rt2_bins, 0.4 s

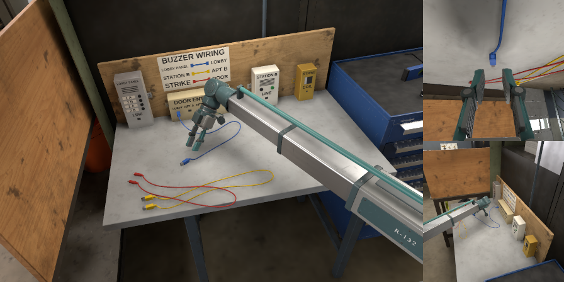R 776 532 65, -32 52 -79, -85 -52 0, 26. Base. Camera -100 530 824, 76 -6 -65, -16 -98 -9

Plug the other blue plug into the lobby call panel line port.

0 119 145 103 128 128 128 186 128 128 128
